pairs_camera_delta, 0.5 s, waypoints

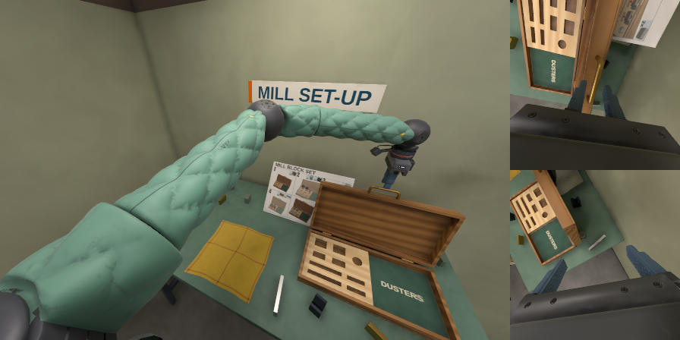R 876 87 537, -34 58 74, 67 -40 63, 110. L 523 52 677, 1 84 54, 42 -49 77, 31. Base. Head 22 32. Camera 1612, -1 -84 -54

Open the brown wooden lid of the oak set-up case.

L: position x=+1 y=+27 z=+17 rotation rx=+0.0 ry=-0.1 rz=+0.2 | base forward=+0 left=+0 turn_left=+0.0
